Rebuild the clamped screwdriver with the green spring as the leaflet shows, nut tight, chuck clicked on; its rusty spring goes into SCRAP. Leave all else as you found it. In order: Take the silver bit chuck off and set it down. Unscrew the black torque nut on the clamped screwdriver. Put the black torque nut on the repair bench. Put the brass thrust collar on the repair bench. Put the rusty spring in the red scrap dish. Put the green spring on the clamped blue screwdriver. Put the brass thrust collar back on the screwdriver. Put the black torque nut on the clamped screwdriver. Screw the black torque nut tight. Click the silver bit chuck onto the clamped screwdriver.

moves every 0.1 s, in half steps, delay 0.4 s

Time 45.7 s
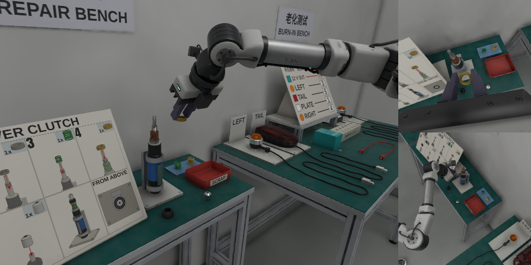C519 R491557421461577551580500561027e604518391

R502608500500504500500e494558500
R500608498e492558499
R500608498e492558497
R500606500e494560494
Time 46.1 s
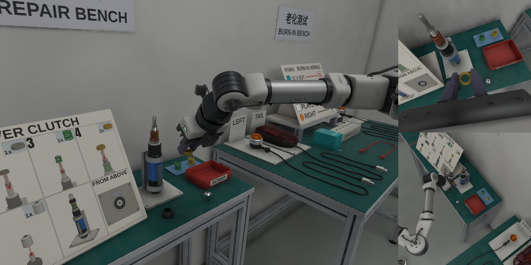C519 R493580419463577552582501558027e606531391

R500586500
R502566498
R502546498
R502532500500500500515
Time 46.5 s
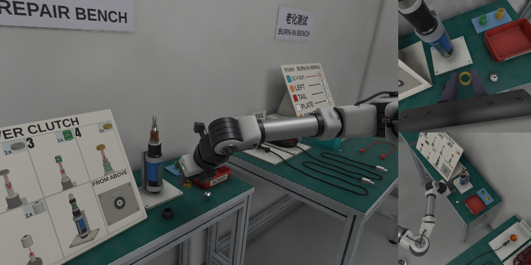C519 R493603420464577552582500557027e604543391

R500514500
R500504500
hold
hold
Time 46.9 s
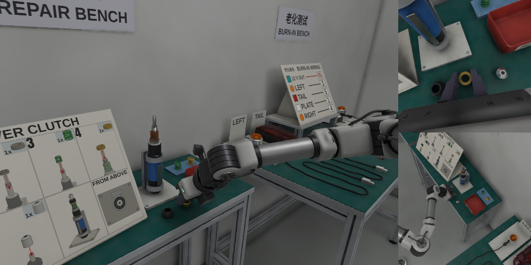C519 R493615419464577552582500557027e604550389

hold
R500470500
R498438500e503456510
R494414500500498500500
R488402499500496500500
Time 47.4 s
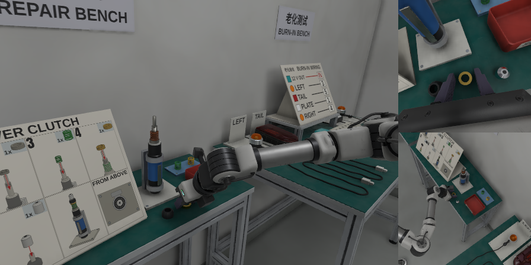C519 R493615419464577552582500557042e603551389

R480398497500494500500
R472398496500494498500
R470398496500494498500
R468400496500494500500
